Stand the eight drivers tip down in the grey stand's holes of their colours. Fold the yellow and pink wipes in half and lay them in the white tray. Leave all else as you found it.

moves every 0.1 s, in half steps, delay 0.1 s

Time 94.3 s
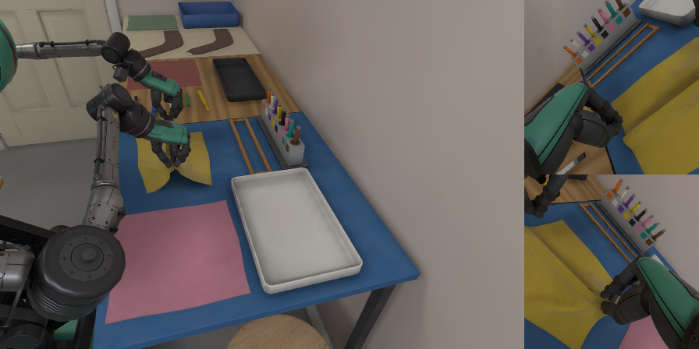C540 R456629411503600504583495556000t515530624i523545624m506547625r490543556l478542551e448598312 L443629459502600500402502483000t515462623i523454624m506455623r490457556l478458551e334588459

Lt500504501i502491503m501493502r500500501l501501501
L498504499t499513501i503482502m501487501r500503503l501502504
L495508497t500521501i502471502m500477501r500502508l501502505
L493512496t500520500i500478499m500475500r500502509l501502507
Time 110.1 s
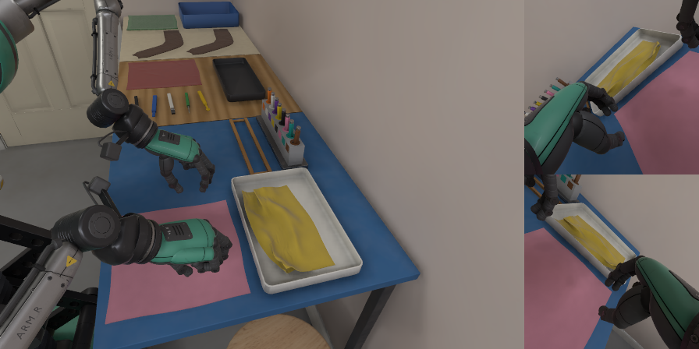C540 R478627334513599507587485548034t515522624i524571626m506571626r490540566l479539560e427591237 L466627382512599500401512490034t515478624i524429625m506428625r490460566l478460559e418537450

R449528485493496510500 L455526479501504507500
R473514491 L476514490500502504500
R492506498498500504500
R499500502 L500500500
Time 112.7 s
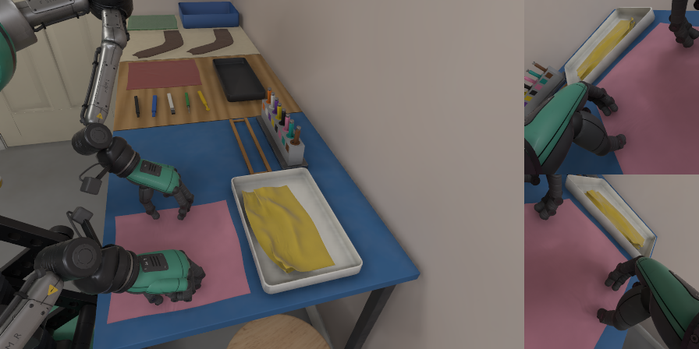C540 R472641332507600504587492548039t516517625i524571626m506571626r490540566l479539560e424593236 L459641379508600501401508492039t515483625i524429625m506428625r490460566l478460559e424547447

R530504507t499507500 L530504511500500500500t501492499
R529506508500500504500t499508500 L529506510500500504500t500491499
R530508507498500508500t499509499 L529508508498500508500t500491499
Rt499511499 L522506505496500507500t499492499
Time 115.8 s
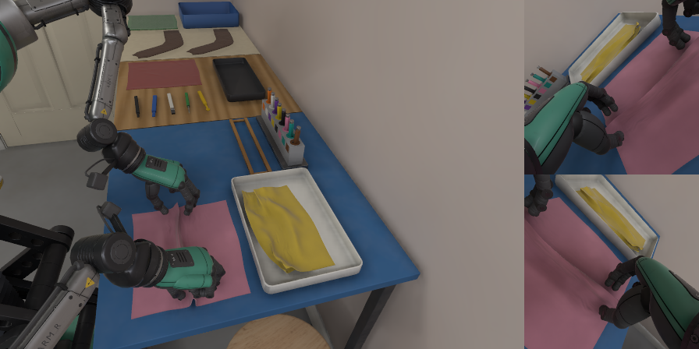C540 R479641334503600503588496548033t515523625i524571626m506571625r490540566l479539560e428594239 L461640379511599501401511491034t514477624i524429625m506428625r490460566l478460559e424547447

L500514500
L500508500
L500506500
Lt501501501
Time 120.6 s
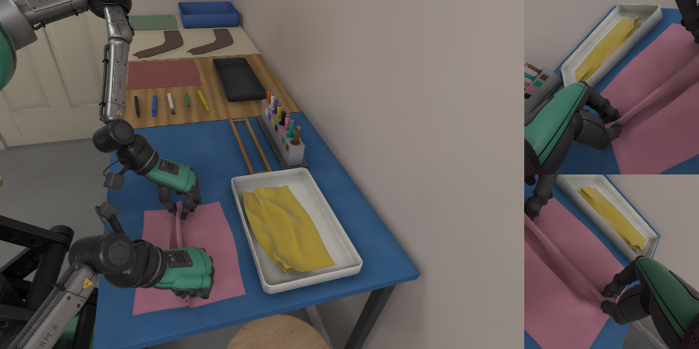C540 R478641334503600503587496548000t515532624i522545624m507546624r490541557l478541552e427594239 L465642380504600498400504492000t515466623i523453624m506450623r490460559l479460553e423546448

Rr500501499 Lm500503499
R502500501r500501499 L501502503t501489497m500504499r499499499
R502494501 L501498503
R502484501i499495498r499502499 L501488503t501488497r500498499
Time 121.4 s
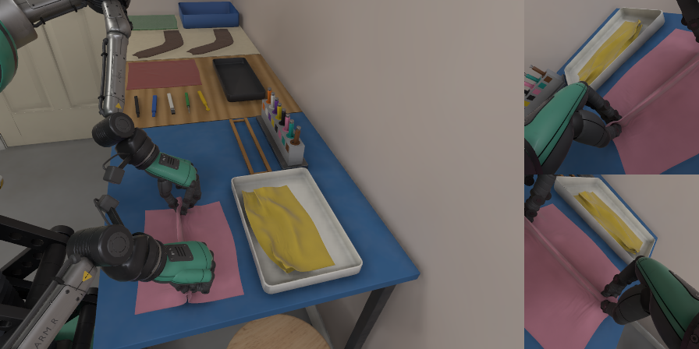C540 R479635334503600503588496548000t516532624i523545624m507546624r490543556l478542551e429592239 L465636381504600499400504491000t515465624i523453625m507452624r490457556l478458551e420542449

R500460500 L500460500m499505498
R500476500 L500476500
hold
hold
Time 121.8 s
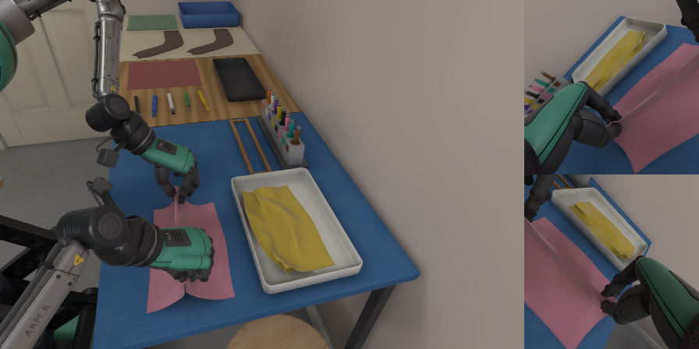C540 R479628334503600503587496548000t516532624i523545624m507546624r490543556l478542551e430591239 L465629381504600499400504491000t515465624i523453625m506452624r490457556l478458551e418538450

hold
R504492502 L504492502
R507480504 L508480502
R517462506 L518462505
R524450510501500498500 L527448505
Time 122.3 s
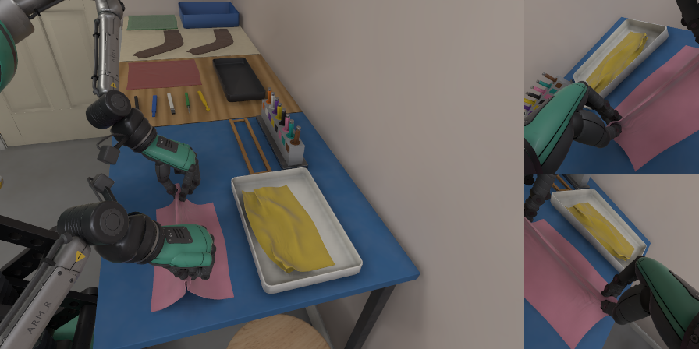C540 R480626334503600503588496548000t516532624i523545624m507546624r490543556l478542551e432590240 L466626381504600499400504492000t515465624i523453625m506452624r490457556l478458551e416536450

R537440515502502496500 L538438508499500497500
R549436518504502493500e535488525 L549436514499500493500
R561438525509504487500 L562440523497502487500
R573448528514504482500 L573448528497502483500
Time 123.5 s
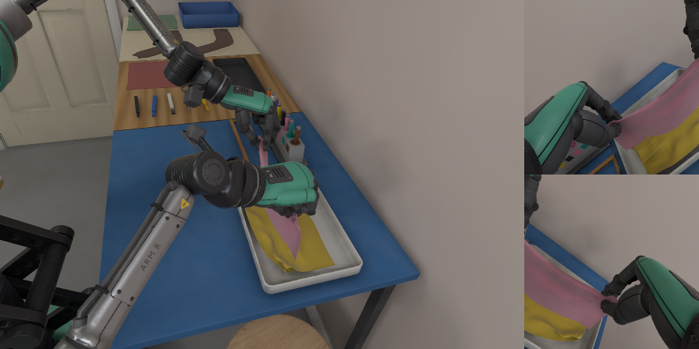C540 R527603352533592522585461536000t516532624i523545624m507546624r490543556l478542551e448592263 L513604397532595494405531493000t515465624i523453625m506452624r490457556l478458551e416536451

R580504528506502488500 L580504528499502488500
R569504524505502489500 L567502523498500490500
R548504516505502491500 L547502513499500493500
R530502511 L529500508498500495500
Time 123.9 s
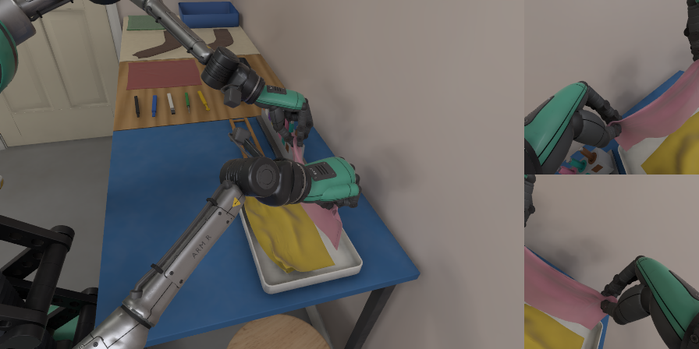C540 R543604357539589526583454533000t516532624i523545624m507546624r490543556l478542551e452592272 L530605403538592493407537493000t515465624i523453625m506452624r490457556l478458551e422540447

R515500506502500496500 L514500503
hold
L500500500
hold
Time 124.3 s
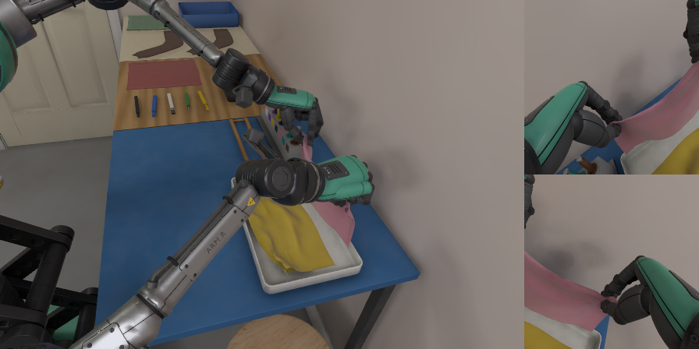C540 R546604358541588526582452532000t516532624i523545624m507546624r490543556l478542551e452592274 L533605404539592493408539493000t515465624i523453625m506452624r490457556l478458551e422541446

hold
hold
hold
hold
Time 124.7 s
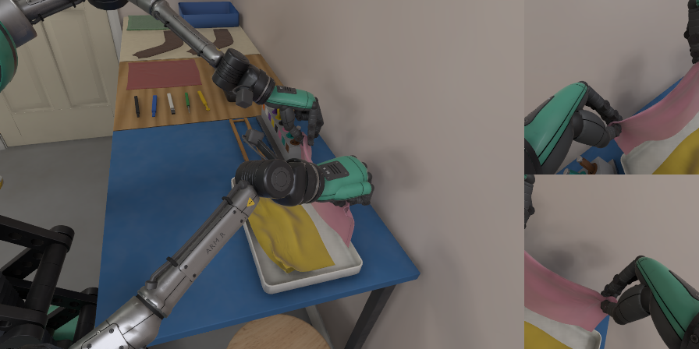C540 R546604358541587526582452532000t516532624i523545624m507546624r490543556l478542551e452592274 L533605404539592493408539493000t515465624i523453625m506452624r490457556l478458551e422541446

hold
hold
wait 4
R503512499500502500500 L502512501
R503526499 L504526500
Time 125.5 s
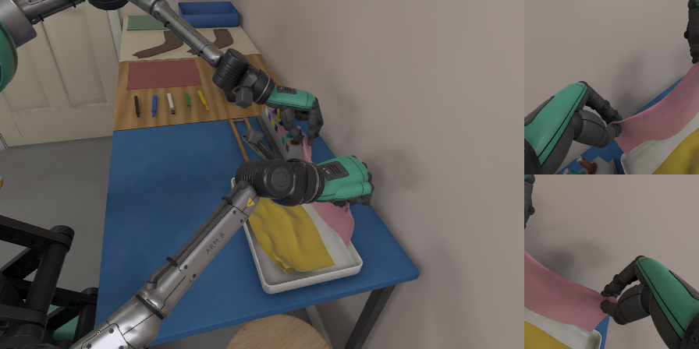C540 R546604358541587526582452532000t516532624i523545624m507546624r490543556l478542551e452593274 L533605404539592493408539493000t515465624i523453625m506452624r490457556l478458551e423541446

R500544500e494514499 L503542499500502500500
R495552497e489518495 L498552499
R481556493502502501500e482526486 L483556498
R470552489e475530478 L468552493
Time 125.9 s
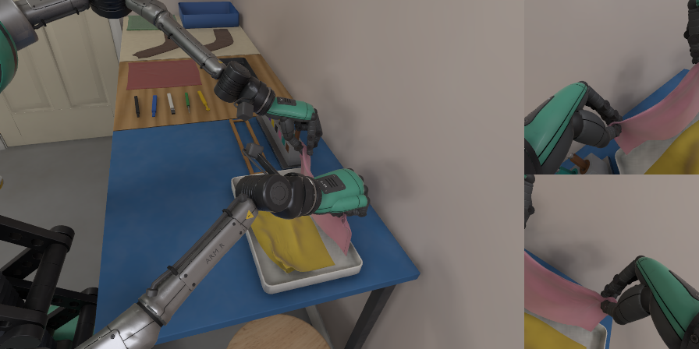C540 R546614358541588526582452531000t516532624i523545624m507546624r490543556l478542551e450597273 L533614404539592492408539494000t515465624i523453625m506452624r490457556l478458551e424548447

R460554486e473530475 L460554491e494522512
R457554487 L458554490e498508504
R458556485 L455556491e499504502
R457554487 L456554489e504506497
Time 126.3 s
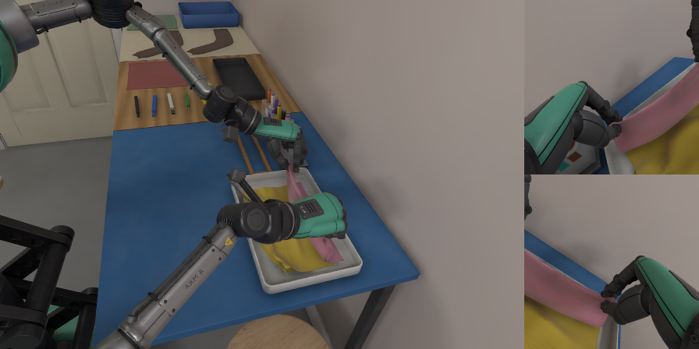C540 R538625355541587526582452530000t516532624i523545624m507546624r490543556l478542551e444603268 L525626402539592492408539494000t515465624i523453625m506452624r490457556l478458551e423551449

R455546486 L454548490e500500500
R454536485 L452536489e500500500
R454528485 L452526489e495502506
R457520487 L456520489e495502506
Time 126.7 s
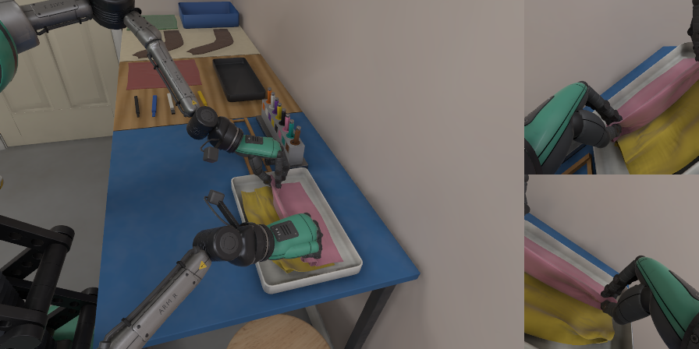C540 R528635352541587526582452530000t516532624i523545624m507546624r490543556l478542551e437608262 L515635399539592492408539494000t515465624i523453625m506452624r490457556l478458551e423552449

R469512491 L468514493
R480508494 L482506495
R492502498 L492502498
hold
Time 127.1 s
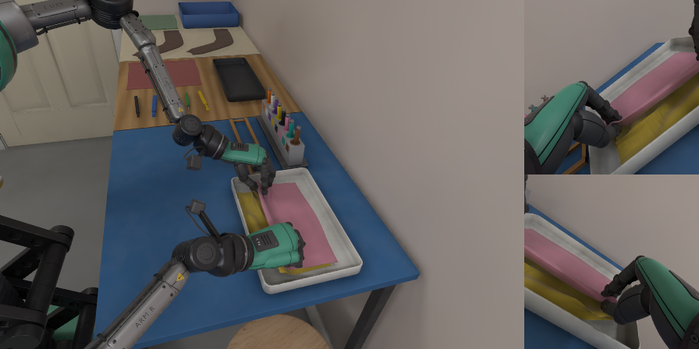C540 R523637350541587526582452530000t516532624i523545624m507546624r490543556l478542551e434609260 L509638398539592492408539494000t515465624i523453625m506452625r490457556l478458551e422552450

hold
hold
R498498499t500511497i499498499m499498498r500500501l500500501 L500498500t501490497i499504498m499502498r499500500
R498496499t500503499i501509502m500509501r500500503 L500496500t501499499i501493501m500492500r500502503l500500502
R498494499t499493500i501520502m500518501r500499505l501498504 L498494499t500509500i501480501m500483500r500502507l501502507
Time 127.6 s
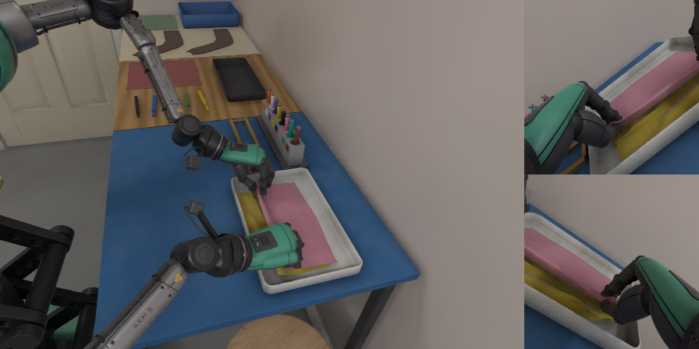C540 R522637350541587526582452530000t516533624i523547625m507548624r490543557l478542552e434609260 L509637398539592492408539494000t515465624i524453624m506450624r490458557l478458552e422552450

R500490500t499489501i501521502m500518501r500498505l501497507 L498490499t500512501i502477502m500483501r500501505l500501505
R498484499i500515500m499518500r500499504l501498506 L497484501t500512501i500480499m500484501r500501503l500501503
R495478497i500510499 L495478502i499490499r500500502l500500502
R490466493r500500502l500500502 L490464502
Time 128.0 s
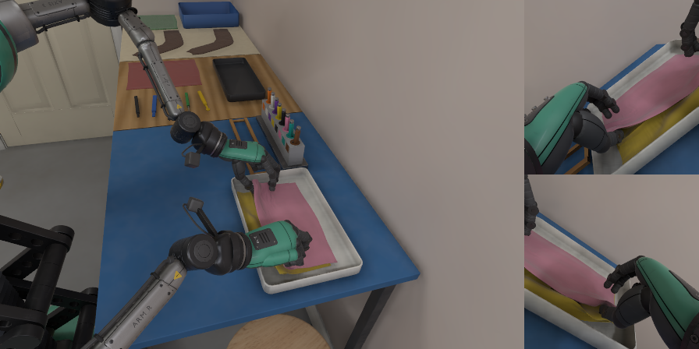C540 R522634350541587526582452530031t515523625i524568626m506570625r490542562l479539558e434608259 L508634398539592492408539494032t515477625i524430625m506430625r490460562l478460557e421550451

R487452491r500500502 L487450503r500500502
R483436489r500500502 L485434503r500500502l500500501
R478426486 L479424502r500500502
R465424480r500499501 L463422501r500500502
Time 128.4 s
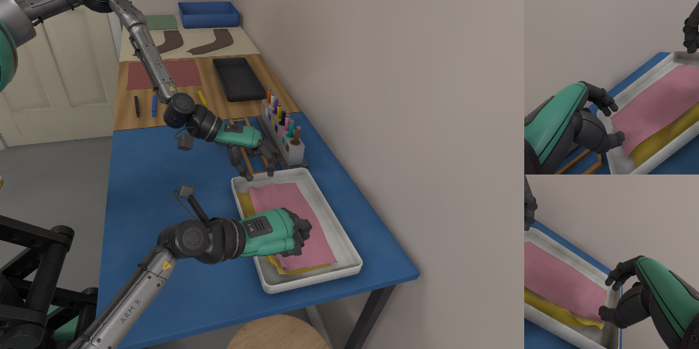C540 R518622348541587526582452530035t515522625i524572625m506572625r490542564l478539559e435604255 L505622399539592492408539494034t515478624i524429625m506429625r490459565l478460559e415541454

R453428474 L448428500l501501501
R442434468r500499501e486466452 L434436498e444458521
R437442465e481464450 L428442495
R446456470e481470459 L437456495
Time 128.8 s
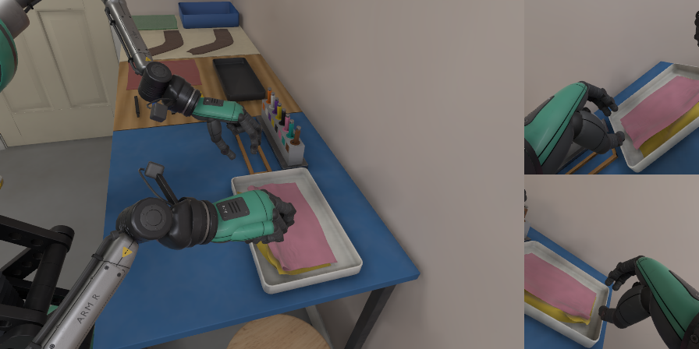C540 R507608341542587526582452530035t515522625i524572625m506572625r490540565l478539559e432598245 L492608398540591492408539494034t515478625i524429625m506429625r490460566l479461560e403533459

R459470479 L454470497
R480486490 L479486498
R495496497 L494494499
hold
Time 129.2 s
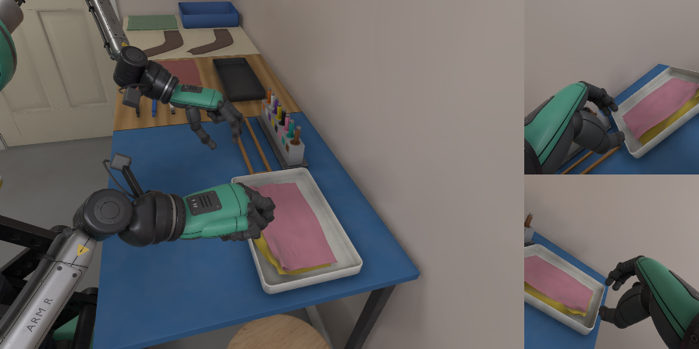C540 R502604339541587526582452531035t515522625i524572625m506572625r490540566l478539559e430595241 L486604398539592492408539494034t515478625i524429625m506429625r490460566l479461560e398531461

L500500500
L500500500
hold
hold
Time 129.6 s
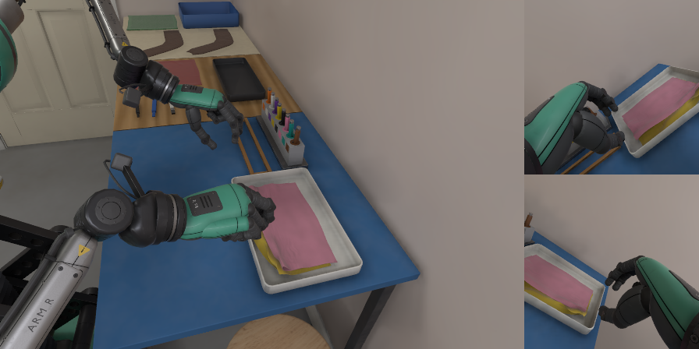C540 R502604339541587526582452531035t515522625i524572625m506572625r490540566l478539559e430595241 L486604398539592492408539494034t515478625i524429625m506429625r490460566l479461560e398531461

hold
hold
hold
hold
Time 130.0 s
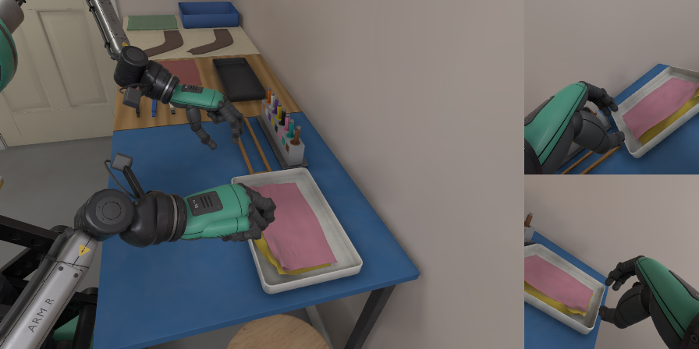C540 R502604339541587526582452531035t515522625i524572625m506572625r490540566l478539559e430595241 L486604398539592492408539494034t515478625i524429625m506429625r490460566l479461560e398531461

hold
hold
hold
hold
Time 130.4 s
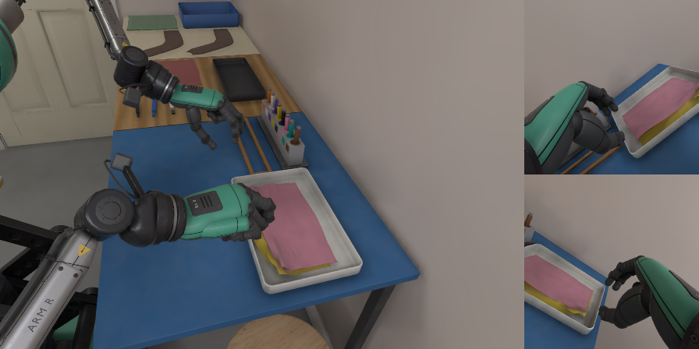C540 R502604339541587526582452531035t515522625i524572625m506572625r490540566l478539559e430595241 L486604398539592492408539494034t515478625i524429625m506429625r490460566l479461560e398531461

done
